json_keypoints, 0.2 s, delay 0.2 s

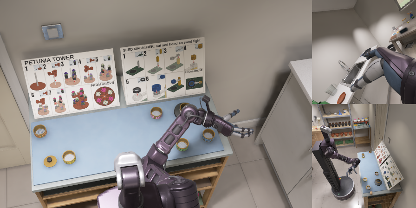R 323 -487 411, 9 -99 -10, -99 -10 6, 81, tips 13 -11 103, 20 89 104, 5 90 105, -9 33 60, -18 32 53. Base. Camera -306 70 1551, 55 -19 -81, -26 -97 5
{"arm": {"points": [312.2, -368.5, 423.5, 373.0, -482.6, 408.6, 273.0, -492.2, 414.2], "thumb": [12.7, -10.6, 103.2], "index": [19.8, 88.9, 104.3], "middle": [5.2, 89.6, 105.3], "ring": [-8.6, 33.1, 59.6], "little": [-17.9, 32.2, 53.0]}, "base": [0.0, 0.0, 0.000]}

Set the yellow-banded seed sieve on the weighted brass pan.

{"arm": {"points": [312.5, -352.7, 433.3, 369.3, -468.9, 419.2, 269.6, -475.5, 430.5], "thumb": [12.5, -10.3, 103.3], "index": [19.9, 89.0, 104.3], "middle": [4.8, 89.6, 105.3], "ring": [-8.6, 33.1, 57.7], "little": [-17.9, 32.7, 50.3]}}
